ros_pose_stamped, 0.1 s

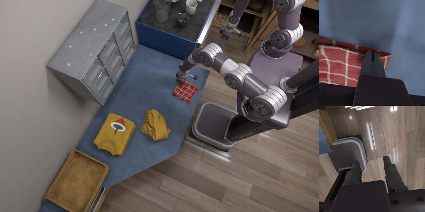R 314 -336 923, 1 0 -100, 0 -100 0, 44. L 468 12 777, 0 0 -100, -9 -100 0, 3. Base. Camera 369 620 1957, 14 -30 -94, -91 -42 0
right_pose: {position: {x: 0.3144, y: -0.3358, z: 0.9227}, orientation: {x: 1.000, y: -0.001, z: 0.004, w: 0.001}}
right_gripper: {position: 0.0439}
left_pose: {position: {x: 0.4681, y: 0.0123, z: 0.7775}, orientation: {x: 0.999, y: -0.043, z: -0.002, w: 0.001}}
left_gripper: {position: 0.0031}
base: {forward: 0.0000, left: 0.0000, turn_left: 0.000}

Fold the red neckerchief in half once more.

right_pose: {position: {x: 0.3142, y: -0.3358, z: 0.9226}, orientation: {x: 1.000, y: -0.001, z: 0.004, w: 0.001}}
left_pose: {position: {x: 0.4681, y: 0.0130, z: 0.7895}, orientation: {x: 0.999, y: -0.043, z: -0.002, w: 0.001}}
left_gripper: {position: 0.0066}
